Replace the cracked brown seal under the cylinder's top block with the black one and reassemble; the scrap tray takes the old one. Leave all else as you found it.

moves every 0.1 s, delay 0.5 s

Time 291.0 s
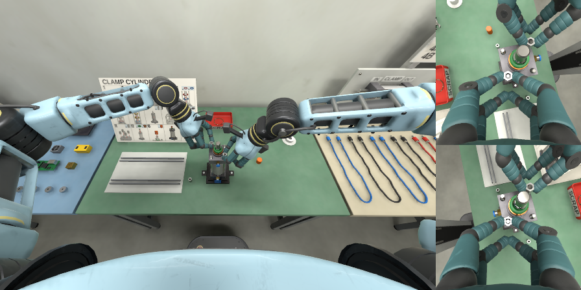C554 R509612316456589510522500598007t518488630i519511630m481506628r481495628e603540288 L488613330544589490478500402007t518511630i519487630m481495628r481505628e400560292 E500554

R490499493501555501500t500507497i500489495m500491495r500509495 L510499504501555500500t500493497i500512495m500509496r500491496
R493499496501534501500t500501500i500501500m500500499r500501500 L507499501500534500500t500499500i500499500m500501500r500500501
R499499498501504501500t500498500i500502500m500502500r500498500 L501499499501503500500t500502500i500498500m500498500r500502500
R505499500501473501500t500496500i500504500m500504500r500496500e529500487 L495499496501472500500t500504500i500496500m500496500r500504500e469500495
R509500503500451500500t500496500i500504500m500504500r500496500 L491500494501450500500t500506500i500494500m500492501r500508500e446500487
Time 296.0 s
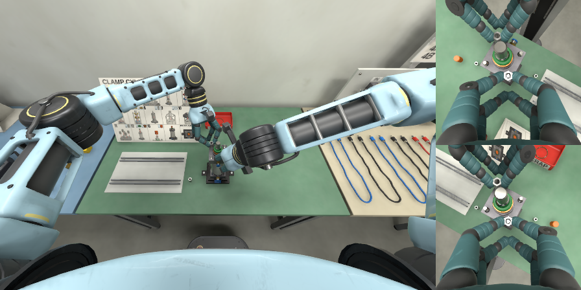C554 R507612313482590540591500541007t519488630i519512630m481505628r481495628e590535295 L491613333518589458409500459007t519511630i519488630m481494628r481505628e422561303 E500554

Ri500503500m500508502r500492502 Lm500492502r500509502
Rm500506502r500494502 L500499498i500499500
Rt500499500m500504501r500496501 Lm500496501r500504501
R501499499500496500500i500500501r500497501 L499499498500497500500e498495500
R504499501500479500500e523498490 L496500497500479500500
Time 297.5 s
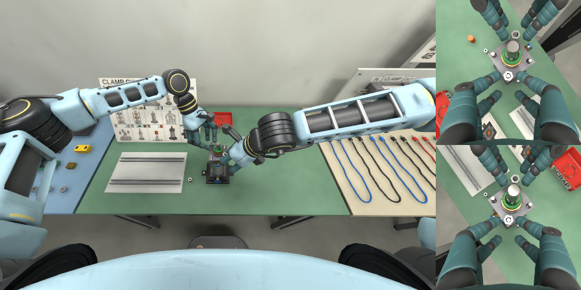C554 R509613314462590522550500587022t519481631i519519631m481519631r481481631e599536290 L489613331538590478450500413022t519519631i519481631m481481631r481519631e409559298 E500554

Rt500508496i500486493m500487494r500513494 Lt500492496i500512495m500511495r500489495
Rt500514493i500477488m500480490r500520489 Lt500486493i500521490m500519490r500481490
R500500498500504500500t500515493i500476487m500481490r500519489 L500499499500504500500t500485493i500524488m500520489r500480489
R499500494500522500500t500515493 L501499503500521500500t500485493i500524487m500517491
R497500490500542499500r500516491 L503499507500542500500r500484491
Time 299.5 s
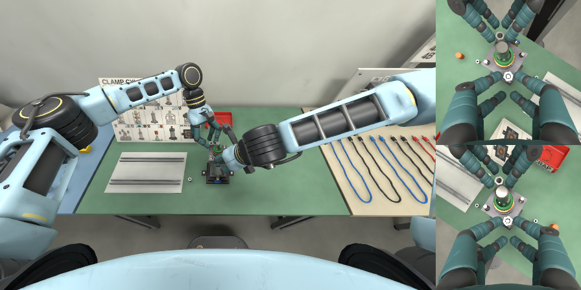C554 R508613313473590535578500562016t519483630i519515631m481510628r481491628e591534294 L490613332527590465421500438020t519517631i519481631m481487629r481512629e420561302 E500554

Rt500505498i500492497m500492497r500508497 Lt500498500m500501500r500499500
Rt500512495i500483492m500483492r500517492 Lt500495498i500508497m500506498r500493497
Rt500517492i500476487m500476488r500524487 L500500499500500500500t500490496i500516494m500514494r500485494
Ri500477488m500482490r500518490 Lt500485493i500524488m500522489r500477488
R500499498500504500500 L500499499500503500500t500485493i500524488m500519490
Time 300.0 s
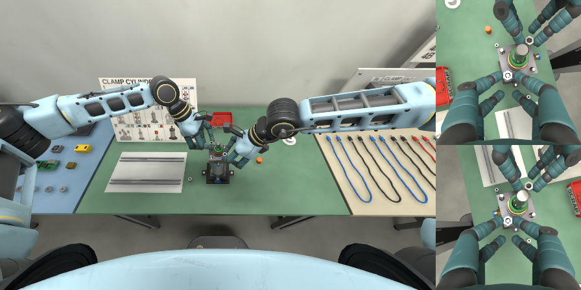C554 R509612316456589510522500597012t519486631i519514631m481513631r481488631e602537288 L488613330544589490477500403015t518515631i519484631m481486631r481514631e401559293 E500554

R499499495500521500500 L502499503500521500500t500485493i500524487m500518490r500482490
R497499491500542499500 L504500507500542500500r500483490
R494499488500557500500 L506500509500557500500m500517491
R492499489500564501500 L509500509500564500500i500523488r500483491e561500527
R490499490501566501500 L511499507500566500500
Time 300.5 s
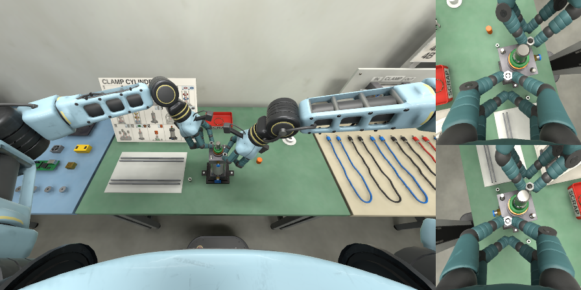C554 R509612316456589510521500598007t519488630i519511630m481506628r481495628e602537287 L488613330544589490478500402007t518511630i519487631m481494628r481505628e400559292 E500554

R489499492501564501500t500511495i500482491m500487493r500513493 L512499505501563500500t500489496i500518492m500513494r500487494
R491499495502546501500t500504499i500494498m500496498r500504498e453498522 L509499502501545500500t500496499i500506498m500504498r500496498
R495499497501521501500t500499500i500501500m500501500r500499500e476497509 L504499499501520500500t500501500i500499500m500499500r500501500
R502499500501487501500t500497500i500503500m500503500r500497500 L498499497501487500500t500503500i500497500m500497500r500503500
R507500502500460500500t500495500i500504500m500504500r500496500 L492500495501461500500t500504500i500495500m500495500r500505500
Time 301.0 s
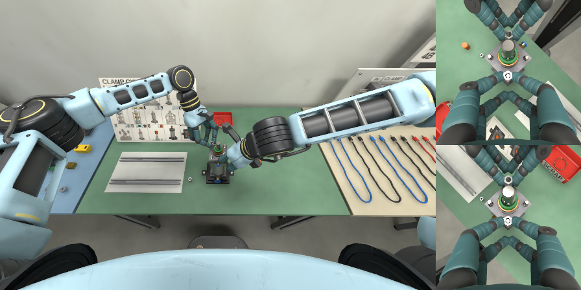C554 R508612314471590534576500565007t519488630i519511630m481506628r481495628e595532291 L490613332529589465424499435007t518511630i519488630m481494628r481505628e413560300 E500554

R510500504500443500500 L490500493500444500500t500506500i500493500m500492501r500509501e442502484
R510499506500437500500t500499500i500503500m500505501r500494501 L489499491500436500500t500505500i500496500m500491501r500510501e437499478
R509499509500435501500t500499501i500503501m500507502r500492502 L491498489500434500500m500493501r500508501e439496473
R506498510500438502500t500503501i500497501m500501503r500499503 L492498487500437499500t500496500i500504500m500502501r500498501e448494473
R503498508501455503500t500503501m500500502r500501502 L495498490499454498500t500496500m500502501r500498501
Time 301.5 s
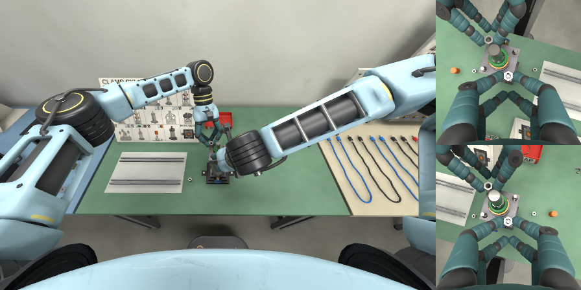C555 R506613313485589543594500533012t519485630i519514630m481508628r481493628e581531297 L491613333515589457406500467012t518514631i519485631m481492629r481507629e429560304 E500554

R501498505t500505500i500495500m500498501r500503501 Lt500496500i500504500m500503501r500497501
R500499502500490501500t500501500i500498500r500501500 L499499497t500496500i500504500m500504500r500496500
R500499500500497500500t500505498i500492497m500493497r500507497 Lt500496500i500504500m500503500r500497500
Rt500511495i500483492m500484493r500516492 Lt500499500i500502500
Rt500517492i500475487m500477488r500523487 Lt500494498i500511496m500510496r500490496
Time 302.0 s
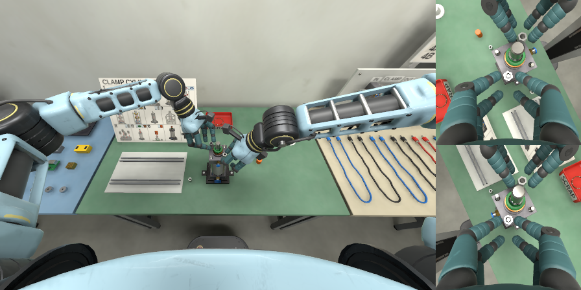C554 R509613315459590515535500594016t519484631i519516631m481514630r481486631e599533288 L488613330541590485465500406018t518517631i519482631m481484630r481515630e405559296 E500554

Rm500482490 Lt500488494i500520490m500519490r500481490
R500499498500504500500m500482490r500518490 L501500499500503500500t500485492i500524487m500522488r500478488
R499500494500521500500e498497501 L502500503500521500500t500487493i500523488m500517490r500483490
R497500490500541499500e492496506 L503499507500541500500t500486493i500524487m500518490r500482490
R494500488500557500500 L506499509500557500500
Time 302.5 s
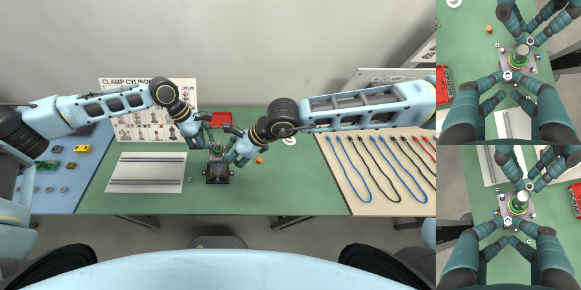C554 R509613316455589510521500598008t519487630i519511630m481506628r481495628e601536287 L488613330544589490478500402011t518513631i519486631m481489631r481511631e400559292 E500554

R492499489500564501500 L509499509500564500500i500524488
R489499490501567501500 L511499507500566499500
R488499492502564501500t500512495i500482491m500487493r500513493e440495530 L511499505500563499500t500489496i500518492m500514493r500487493
R491499495502546501500t500504499i500494498m500495498r500505498 L509499502500545500500t500496499i500506498m500505498r500495498
R496499497501521501500t500499500i500501500m500501500r500499500 L504499499501521500500t500501500i500499500m500499500r500501500
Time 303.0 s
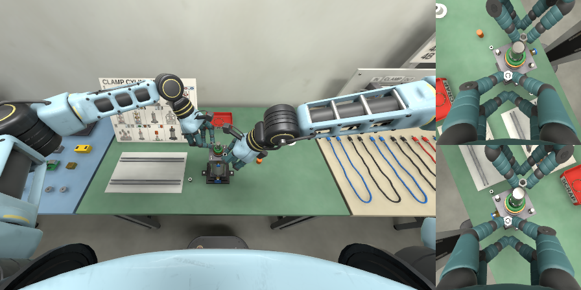C554 R509613315461590521547500588007t519488630i519511630m481506628r481495628e600535288 L489613331539589478452499412007t518511630i519488630m481495628r481505628e404560295 E500554

R502499499500487500500t500497500i500503500m500503500r500497500 L498499497501487501500t500503500i500497500m500497500r500503500e488498498
R507500502500460500500t500495500i500505500m500505500r500495500 L493499495501461501500t500505500i500495500m500495500r500505500
R510500504500443500500t500494500i500507500m500508501r500491501 L490499492501443500500t500506500i500494500m500492501r500509501
R510500506500437501500t500496500i500505500m500509502r500490502 L489499491501436500500i500496500m500491502r500509502e436499478
R509499509500435501500m500507502r500492502 L490499489500434499500t500503501m500492502r500508502e438496473
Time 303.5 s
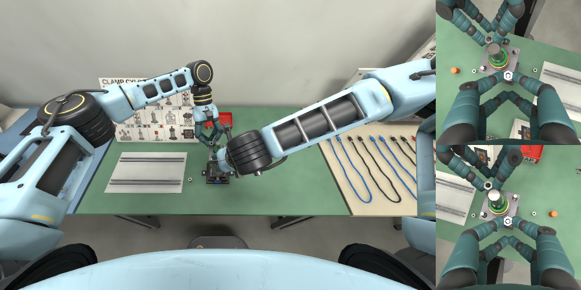C555 R506613312489589544597500525008t518487630i519512631m481506629r481494629e582533298 L492613333512589455403500475008t518512630i519487631m481494629r481506629e429561304 E500554

R506498511501438502500t500503501i500495500m500499502r500501502 L492499488499437499500t500497501i500504501m500501502r500499502e448493473
R503497509501455503500t500509501i500495500m500497501r500503501 L495499490499454498500m500503501
R501498505501475502500t500504500m500496500r500504500 Lt500495500i500505500m500504500
Rt500505500i500495500m500496500r500504500 Lt500495500i500506500m500504500r500496500
Rt500504498i500493498m500493498r500507498 L500499498t500497499i500505498m500505498r500495498
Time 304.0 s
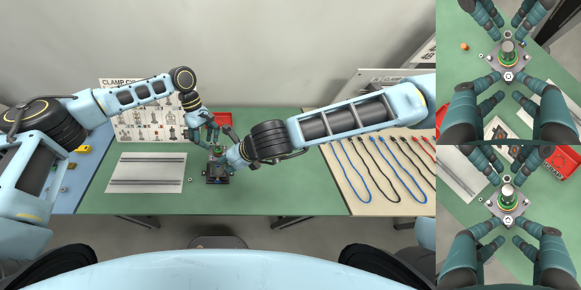C554 R508614314467590528565500576022t518480630i519519631m481515630r481485630e595534292 L489614332533590471434500424022t518519630i519481631m481485630r481515630e414561300 E500554

R500499499500499500500t500510496i500485494m500485494r500515494 Lt500493497i500513495m500512495r500488495
Rt500515492i500478488m500478488r500522488 Lt500488494i500521490m500520490r500480490
Rt500515493 Lt500486493i500525487m500520489r500479489
R500499498500504500500t500515493i500478489 L500499499500503500500t500485494i500525487m500518490
R499499495500521500500t500516493i500477488m500482490r500518490 L501499503500521500500t500486494m500518490
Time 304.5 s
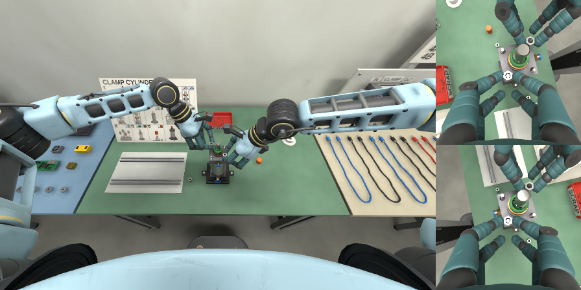C554 R509613316456589510522500598011t518486631i519513631m481512631r481488631e602537288 L488613330544589490478500402011t518513631i519486632m481488631r481512631e400559293 E500554

R497499491500542500500 L503499507500542500500r500482490
R494499489500557500500 L506499509500558500500
R492499489501564500500 L509499509500564500500
R489499490501567501500 L511499507500566499500t500487494i500523488m500517491r500483491e569499525
R488499492502564501500t500512495i500482492m500486493r500514493 L511499504500563499500t500490496i500518492m500513494r500487494e569496520
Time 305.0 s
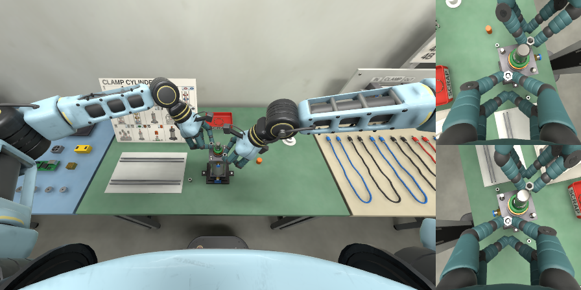C555 R509613316456589510522500598007t518488630i519511630m481505628r481495628e602537287 L488613329544589490478500403007t518511630i519488631m481495628r481505628e400559292 E500554

R491499495502545501500t500504499i500494498m500495498r500505498 L508499502500545500500t500497499i500506498m500504498r500496498
R496499497501521501500t500499500i500501500m500501500r500499500 L504498499501520500500t500501500i500499500m500499500r500501500
R502499500500488501500t500497500i500503500m500503500r500497500e515499494 L498499497501487500500t500503500i500497500m500497500r500503500
R507500502500461500500t500495500i500505500m500505500r500495500 L492499495501461500500t500505500i500495500m500495500r500505500
R510500504500443500500t500493500i500506500m500509501r500491501 L490500493501444500500t500507500i500494500m500491501r500509501
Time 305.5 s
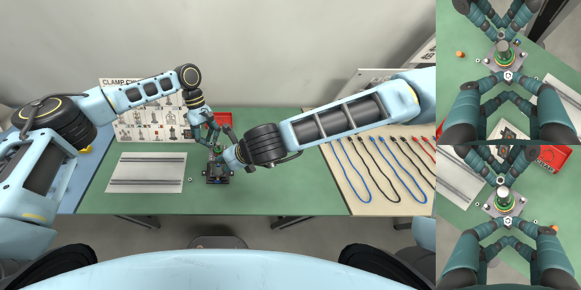C554 R507613313479590539587499549007t518488630i519511630m481505628r481495628e591532293 L490614333522589460413500451007t518511630i519488631m481495628r481505629e419561302 E500554

R510500506500436500500t500496500m500509501r500491501 L489499491500436500500t500505501i500496500m500491502r500509502
R509499508500434501500m500508501r500492501 L491499489500433500500m500492502r500508502e440497474
R506498510500438502500t500504500i500496500m500498501r500502501 L492498488499436499500t500496500i500506500m500502501r500497501e448493473
R503497509500455503500m500498501r500502501 L495498490499454498500t500495500i500505500m500503501r500496501
Rt500504500m500497501r500503501 Lt500495500i500506500m500504500r500495500
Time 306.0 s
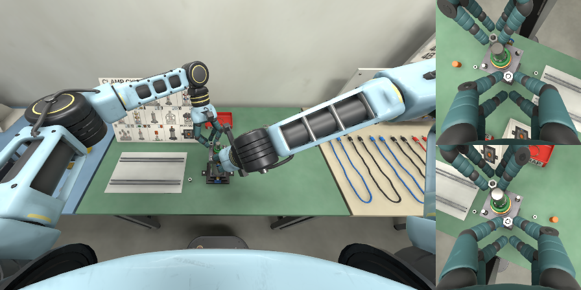C554 R507613313479589540588499547016t518483631i519516631m481510629r481490629e585532296 L491613333521589460412500453016t518516630i519484631m481490629r481510629e425560303 E500554

Rt500504500i500495500m500496500r500504500 Lt500495500i500504500m500503500r500497500
Rt500504500 L500500498t500499500i500504499m500503499r500496499
Rt501500500i500499500m500499500r500501500 Lt500495497i500511495m500511496r500489495
Rt500505497i500491496m500491496r500508496 Lt500489494i500520490m500518491r500481490
Rt500511494i500482491m500483491r500517491 Lt500486493i500524487m500520489r500480488
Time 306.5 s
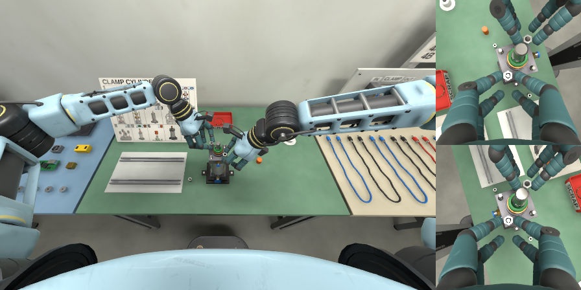C554 R509613316456589511526500597015t518484631i519515631m481515631r481485631e601535288 L488613330543589489474500403014t518516631i519485631m481486631r481513631e402559294 E500554

R500500498501503500500t500516493i500477488m500478488r500522488 L500499499500503500500m500517490r500483490
R499500494500521499500m500483491r500517491e496494501 L501499503500521500500t500487494i500525487m500518490r500482490
R497500490500541499500e490493506 L503499506500542500500
R494499488500557499500 L506499509500558500500
R491499489501564500500t500514494i500478488 L508499508500564500500
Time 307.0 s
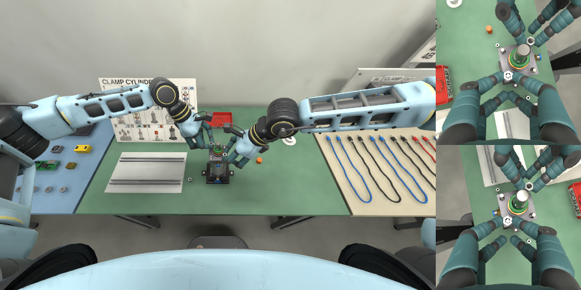C554 R509613316455589509522501598009t519486630i519512630m481508629r481492629e601536287 L488613330544589490478500402007t518511629i519488631m481494629r481505628e400559292 E500554

R489499490501567501500 L511499507500566500500
R488499492502564501500t500511496i500483492m500488494r500513494 L511499504500563499500t500490496i500519491m500514493r500486493
R491499495502546501500t500504499i500494498m500496498r500504498 L508499502500545499500t500497499i500507498m500505498r500495498
Rt500499500i500501500m500501500r500499500 Lt500501500i500499500m500499500r500501500
Rt500497500i500503500m500503500r500497500 Lt500503500i500497500m500497500r500503500
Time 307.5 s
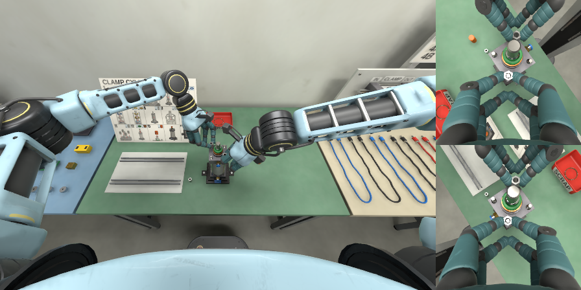C554 R509613314466590527562500578007t519488630i519511630m481505628r481494628e599535289 L489614332535589471437499422007t518511629i519488631m481494628r481504628e408560298 E500554

Rt500496500i500504500m500504500r500496500 Lt500505500i500495500m500495500r500505500
L500499499
Rt500499500i500504500m500506501r500495501 L500499499t500501500m500495500r500507500
Rt500499500i500504500m500507501r500493501 Lt500501500i500498499m500494501r500507501
Rt500499501m500507502r500493502 Lt500502501i500498500m500494502r500507502
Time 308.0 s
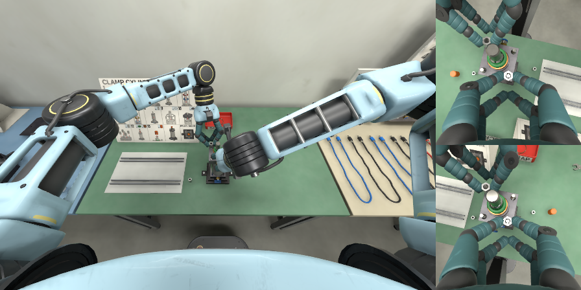C555 R506613312490589544598500522010t519486630i519512631m481507629r481493628e581534299 L492613333510589455402500478010t518513630i519486631m481492629r481506629e431561304 E500554

R502500499500488500500t500498501m500506502r500494502e513498494 L498499498501489500500m500495502r500506502e489497499
R506500501500468500500 L494500496501469500500
R509500503500450500500 L490500494500451500500
R510499505500439501500m500502500r500498500e554503470 L489500491500441500500t500501500m500498500e438500482
R509499507500435501500r500499500e545505472 L490499490499437500500
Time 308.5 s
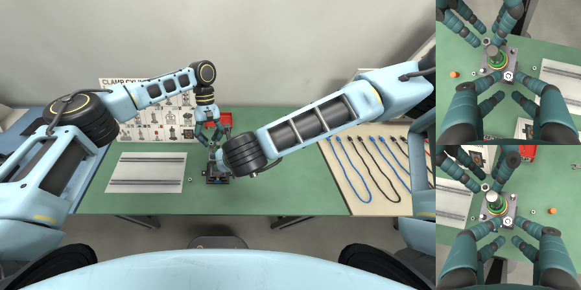C554 R506613313491589544598500521019t519482630i519518631m481514629r481486629e580534299 L492613333510589455402500479019t518517630i519482631m481485629r481514629e431561305 E500554

R508498510500434501500m500501500 L491499488499436499500m500499500
R505498510501446502500t500505500i500496500m500496500r500504500 L494498489499447498500t500496500i500505500m500505500r500496500
R502497508501466502500 L496498492499466498500m500505500
Rt500505500m500496500r500504500 Lt500496500i500505500m500505500r500495500
R500499501500494501500t500505500i500496500m500496500r500504500 Lt500496500i500505500m500505500r500495500
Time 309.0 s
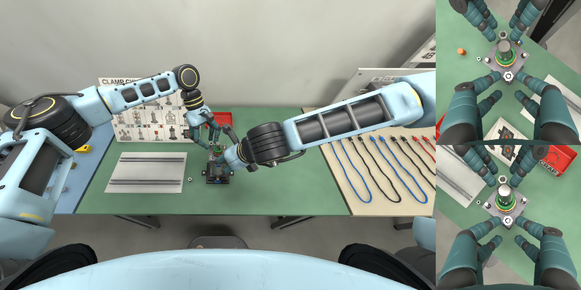C554 R508613314469590532572500570022t519481631i519519631m481519631r481481631e593534293 L490613332530590468426500432022t518519631i519481631m481481631r481519631e417560301 E500554

R500500499t500500499m500496500r500504500 Lt500496500r500496500
Rt500500499i500496500m500496500r500504500 Lt500499500i500504499m500503499r500497499
Rt500506498i500495498m500495498r500505498 Lt500495497i500512494m500510495r500490495
Rt500513496i500486494m500486494r500514494 Lt500489494i500521489m500518490r500482490
Rt500518492i500479488m500479488r500521488 Lt500486493i500524487m500520489r500480489
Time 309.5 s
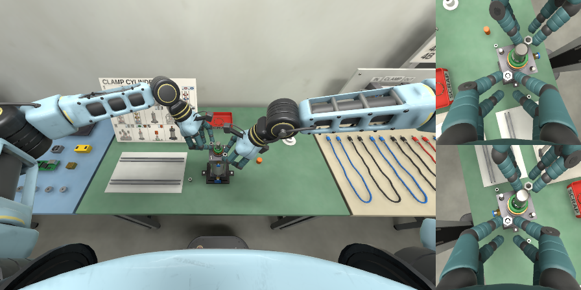C554 R509613316456589510522500597013t519485631i519515631m481515631r481485631e602538288 L488613330544589488474500403014t518515631i519485631m481485631r481515631e401559293 E500554

Ri500478488 Lr500484491
R499500497500512499500t500517492i500477488m500484491r500516491 L500499501500511500500t500487494i500524487
R498500493500532499500e495494503 L502499504500531500500
R496500490500551499500e486494510 L505500507500549500500
R493500489500562500500e473496519 L507500508500560500500
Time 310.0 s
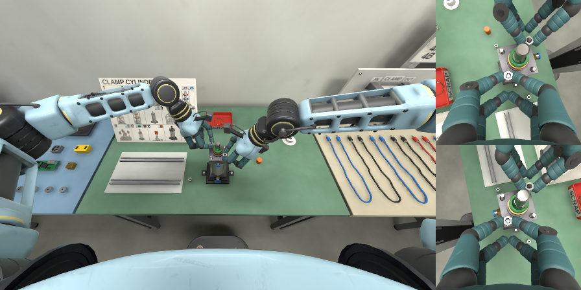C554 R509613316455589509521500598008t519488631i519512630m481506628r481494628e602538287 L488613330544589488475500403007t518512629i519488630m481494627r481506627e401559293 E500554

R491500490501566501500e457495527 L510499508500564500500
R489500492502567501500 L511499506500565500500
R490499494502555501500t500509497i500488495m500492496r500508496 L510499503500553500500t500493497i500513494m500508496r500492496
R493499496501535501500t500501500i500501500m500500501r500500499 L506499501500532500500t500499500i500499500m500499500r500499500
R499499499501504500500t500498500i500502500m500502500r500498500 L501499498501503500500t500502500i500498500m500498500r500502500e502497500
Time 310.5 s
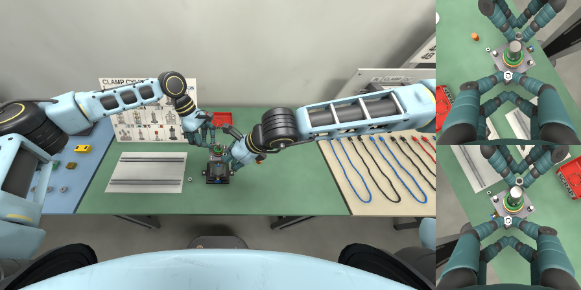C554 R509613315461590521547500588007t519488630i519511630m481505628r481495628e600536289 L489613331539589477450500413007t518511629i519488630m481495627r481505627e407560297 E500554

R505500501500473500500t500496500i500504500m500504500r500496500 L495499496501473500500t500504500i500496500m500496500r500504500e470498494
R509500503500451500500t500494500i500505500m500507501r500493501 L491500494501451500500r500504500e447500487
R511500505500439500500t500494500i500506501m500509502r500491502 L489499492500439500500e437501480
R510499507500435500500t500497500i500504500m500508502r500492502 L490499489500434500500t500502500i500497500m500495501r500506501e437499475
R507498510500434501500i500502501m500506502r500494502 L491498488500433499500t500503501m500493502r500507502e442495472
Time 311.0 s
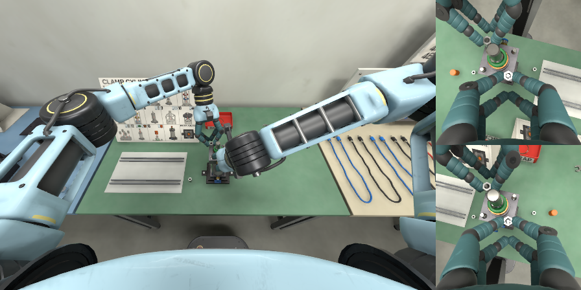C554 R506613313488589544597500526008t519487631i519512630m481506628r481494628e582535298 L492613333511589455403500475008t518512629i519487631m481494628r481506628e430560304 E500554

R504498510501445502500t500505500i500496500m500498501r500501501 L494498488499444498500t500499501i500504500m500498503r500502503
R502498507501466503500 L497498492499465498500t500498501i500504500m500500502r500500502
R501498503500484502500t500505500i500495500m500496500 Lt500497501
Rt500505500i500496500m500496500r500504500 Lt500496501i500504501m500503501r500497501
Rt500502500i500498500m500499500r500501500 Lt500498500i500502500m500500501r500499500
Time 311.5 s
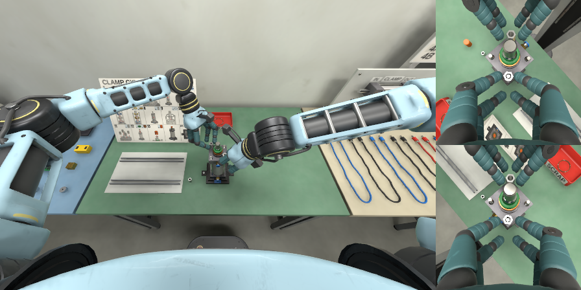C554 R509614314465590525558500582022t518480631i519519631m481516630r481484630e597536291 L489614331535590474442500419018t518516630i519482631m481488628r481512628e411560299 E500554

R500500499t500504498i500495498m500494498r500505498 Lt500496498i500507498m500506498r500493498
Rt500509495i500486493m500486493r500514494 Lt500490495i500516492m500515493r500485493
Rt500515492i500477488m500478488r500522489 Lt500485493i500524487m500523488r500478488
R499500497501512500500t500515493 L500500501500511500500i500524487
R498499493500532499500m500484491 L502499505500531500500t500486493i500524487m500518490r500483490
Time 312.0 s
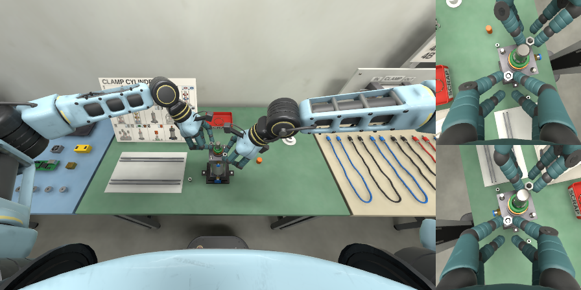C554 R509612316455589509521500598011t518486631i519514631m481512631r481487631e602538287 L488613330544589490478500402011t518514631i519486631m481488631r481513631e400558293 E500554

R495499489500550499500t500515493 L504499508500550500500
R493500489500561500500 L507499509500562500500
R490499490501566501500 L510499508500566499500t500486494e566501527
R489499492501567501500 L511499506500567499500e570497522
R489499494502556501500t500508497i500489495m500492496r500508496 L510499504500555500500t500493498i500513495m500509496r500491496
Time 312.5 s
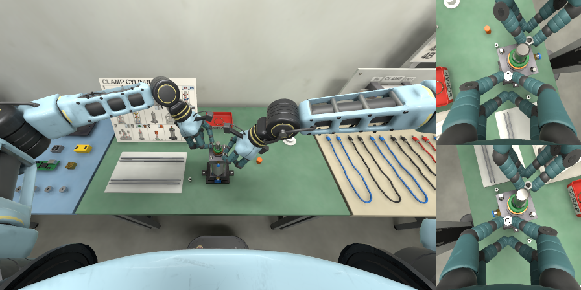C554 R509613316456589511524500597007t519488630i519511629m481505628r481494628e602538287 L488613330544589489476500403007t518511630i519488630m481495628r481505628e401558293 E500554

R493499496t500501500i500501500m500501500r500501500 Lt500500499i500501500m500499500r500499500
R499499499501504501500t500498500i500502500m500502500r500498500 L501499498501503500500t500502500i500498500m500498500r500502500
R505500501500473500500t500496500i500504500m500504500r500496500 L495499496501473500500t500504500i500496500m500496500r500504500
R509500503499451500500t500496500r500496500 L491499494501451500500t500505500i500494500m500493501r500508501
R511500505500439500500e554505471 L489499492500439500500t500506501m500491502r500509502e437500480
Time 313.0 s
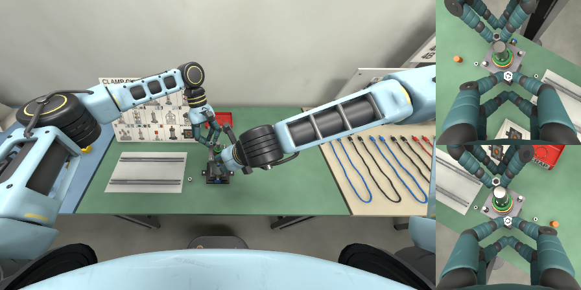C554 R507613313482590540591500541007t518488630i519511630m481505628r481494628e589533295 L491613333518589458409500459007t518511630i519488630m481495628r481505628e422560303 E500554

R510499507500435501500i500502500m500506501r500495501 L490499489500435500500t500503501m500492502r500508502e437498475
R508498509500434502500t500499501i500503501m500508502r500493502 L491499487500433499500m500494501r500506501e442494472
R504497510501445502500t500503501i500498501m500501503r500499503 L494499488500444498500t500496500i500505500m500503501r500498501e455493475
R501497507501466503500m500500502r500500502 L497498492499465498500t500495500i500505500m500504501e474496484
R500498503501484502500t500504500r500502501 L499499496499484498500t500495500m500504500
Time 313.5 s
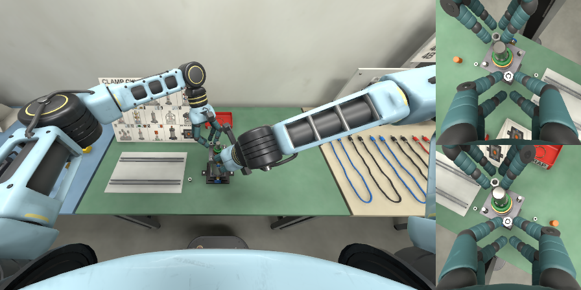C555 R507613313476590537584500555016t518483630i519515630m481509628r481490628e588534295 L490613332524590462416500446018t518517630i519483631m481489629r481511629e422560303 E500554

Rt500504500i500496500m500498500r500503500 L500499498t500495500i500505500m500504500r500496500
Rt500502499i500497499m500497499r500504499 Lt500498499i500505499m500505498r500496499
R500500499t500507497i500490496m500489496r500511496 Lt500493497i500513495m500513495r500488495
Rt500513494i500481491m500481491r500519491 Lt500487494i500521490m500521490r500480490
Rt500516492i500477488m500479488r500521488 Lt500485493i500525487m500521489r500479489
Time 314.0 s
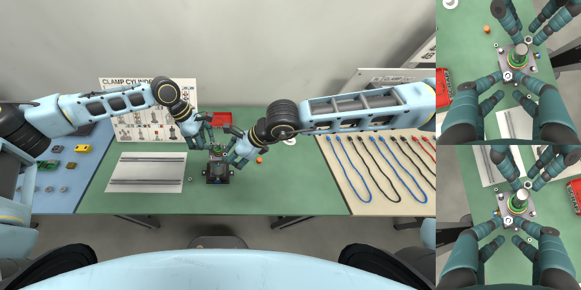C554 R509613316456589511524500597014t518485631i519515631m481513631r481486631e602537288 L488613330543589490476500403014t518515631i519485631m481486631r481514631e401558293 E500554

R499499497500512500500i500479489m500483490r500517490 L500499501500511500500t500485493
R498500493500532499500t500516493i500478489m500483490r500517490 L502499505500532500500
R496500490500550499500 L505500508500551500500
R493500489500561500500 L507500509500561500500
R491500490500566501500i500478488 L510499508500565500500e566501527
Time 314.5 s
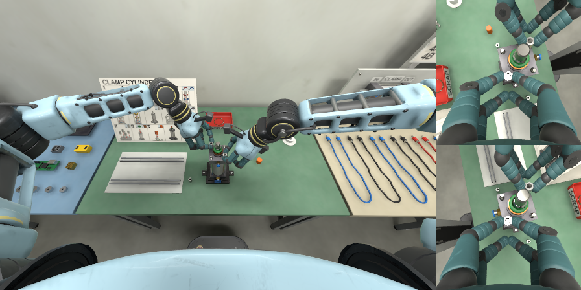C554 R509613316455589510521500598007t518488630i519511630m481506628r481494628e602537287 L488613329544589490478500402007t518511630i519488631m481495628r481506628e400558292 E500554

R489499492501568501500 L511499506500566500500t500487494i500523488m500517491r500483491e570498522
R490499494501556501500t500508497i500488495m500491496r500509496 L510499504500555500500t500493497i500512495m500509496r500491496e561496515
R493499496501534501500t500501500i500501500m500499500r500499500 L507499501500534500500t500499500i500500501m500500499r500500499
R499499498501504501500t500498500i500503500m500502500r500498500 L501499499501504500500t500502500i500498500m500498500r500502500
R505500501500473500500t500496500i500504500m500504500r500496500 L495499496501473500500t500504500i500496500m500496500r500504500
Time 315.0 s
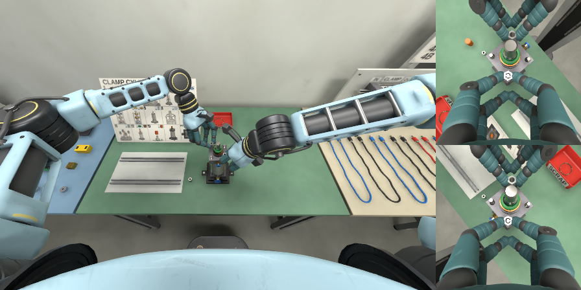C554 R509613315466590528562499578007t518488630i519511630m481505628r481495628e597533290 L489614332535589471437500422007t519511630i519488631m481495628r481506628e411561299 E500554

R509500503500451500500t500494500i500505500m500508501r500493501 L491500494501451500500t500506500i500494499m500491501r500508501e447502487
R511500505500439500500t500494500m500509501r500491501 L489500492500439500500t500507500m500490501r500509501e438500481
R510499507500435501500t501497501m500508502r500492502 L490499489500434500500t500504501i500497500m500491502r500508502e435497474
R508499510500434501500i500502501m500506502r500494502 L491499487500433499500e440494471
R504497510501446502500t500504500i500497500m500498501r500502501 L494498488499444498500t500496500i500504500m500502501r500498501
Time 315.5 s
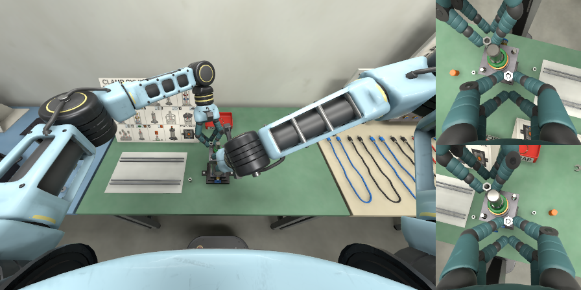C554 R506613313487589544596500528011t518486630i519514630m481507629r481492629e581532298 L491613333512589456404500472011t519513630i519486631m481493629r481508629e430560304 E500554

R501497507501465503500t500505500i500496501m500497501 L497498492499465498500t500495500
Rt500505500i500496500m500496500r500505500 L499498496t500495500i500505500m500504500r500496500
Rt500505500i500496500m500496500r500504500 Lt500495500i500504500m500504500r500495500
Rt500502499i500497499m500497499r500503499 Lt500496500i500504500
Rt500507497i500489496m500489496r500510496 Lt500497499i500504499m500504499r500496499
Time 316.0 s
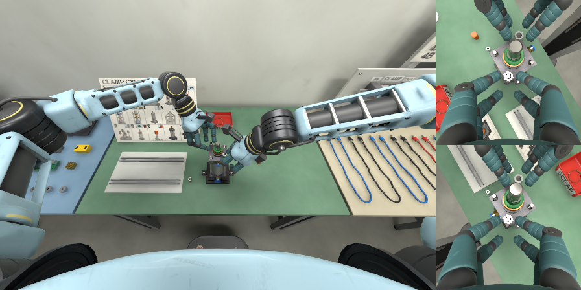C554 R509613315460590518542500591022t519480631i519519631m481517631r481483631e599533289 L488613331540590482458500409023t519520631i519481631m481483631r481518631e407559297 E500554

Rt500512494i500481491m500482491r500518491 Lt500492497i500513495m500512495r500488495
Rt500516493i500476488m500478488r500522488 Lt500486493i500522489m500520489r500480489
R500500497500512499500m500483490r500517490 L501500501500511500500t500486493i500523488m500519489r500481489
R498500492500532499500r500517490e494495504 L502500505500532500500t500486494m500516492r500484492
R496500489500551499500e486495510 L504500508500551500500t500486493i500524488m500517491r500483491
